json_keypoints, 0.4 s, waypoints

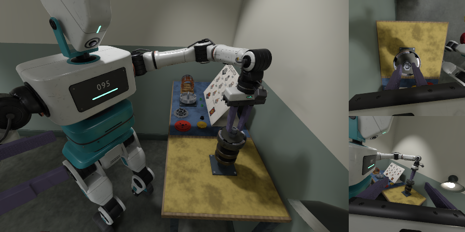R 329 -229 402, 22 97 -7, 97 -21 14, 128. L 543 263 239, 0 0 -100, -71 -70 0, 35. Base. Camera 632 -250 649, -47 64 -61, 80 60 1
{"right": {"points": [303.1, -345.7, 410.3, 257.5, -213.6, 391.5, 400.9, -244.1, 412.2]}, "left": {"points": [542.6, 262.7, 359.4, 523.2, 243.7, 239.3, 562.3, 282.5, 239.5]}, "base": [0.0, 0.0, 0.000]}

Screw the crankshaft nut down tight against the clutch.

{"right": {"points": [303.3, -345.8, 410.3, 257.7, -213.8, 391.6, 401.0, -244.2, 412.2]}, "left": {"points": [543.1, 263.0, 358.9, 546.9, 235.8, 238.9, 538.8, 290.3, 238.9]}}
